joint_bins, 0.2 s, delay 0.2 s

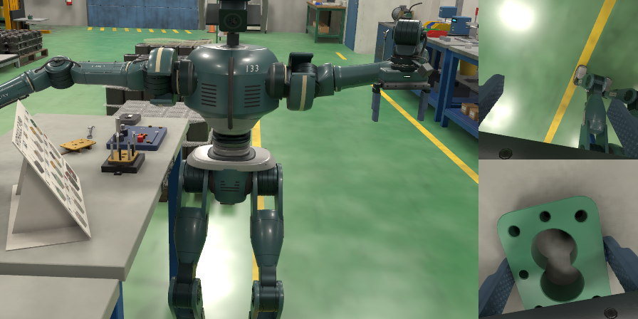R joints 74 98 -103 49 -67 64 -12, 205 -794 16, 9 -7 -99, -66 -75 -1, 90. L joints 149 80 -121 104 106 -114 31, 351 436 294, -1 2 -100, 12 -99 -2, 110. Torso joints 393. Base. Camera 1673 48 623, -94 -1 -33, -2 100 3

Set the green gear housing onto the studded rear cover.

136 153 146 160 107 146 141 185 128 127 128 128 128 128 128 255 128 128 128 128
